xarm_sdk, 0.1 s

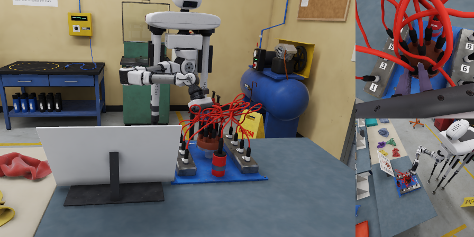R 726 42 152, 53 30 -79, 51 -86 1, 16. Base. Camera 1907 -282 605, -93 14 -33, 14 99 4
arm.set_servo_cartesian([725.8, 41.6, 151.8, 179.4, -37.4, 30.8])
arm.set_gripper_position(121)
base.move(0.0, 0.0, 0.0)

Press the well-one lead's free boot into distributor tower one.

arm.set_servo_cartesian([728.2, 42.7, 137.2, 179.4, -37.0, 30.8])
arm.set_gripper_position(0)
base.move(-0.1, 0.0, 0.0)
